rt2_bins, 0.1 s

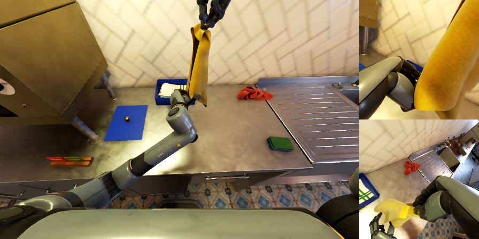R 564 -76 1366, -8 19 -98, 30 -93 -21, 0, tips 17 44 123, 24 55 126, 6 44 121, -14 43 56. L 579 -41 1076, 64 -56 -53, -70 -70 -11, 28, tips 17 -24 123, 25 -68 125, 6 -69 124, -13 -40 67. Base. Head 0 52. Camera 126 0 1466, 62 0 -78, 0 -100 0

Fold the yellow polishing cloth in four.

0 128 128 128 128 128 128 255 128 128 128 128 128 128 128 128 128 128 128 128 128 128 128 128 128 128 198 128 127 128 127 129 128 128 129 128 128 128 128 128 128 128 128 128
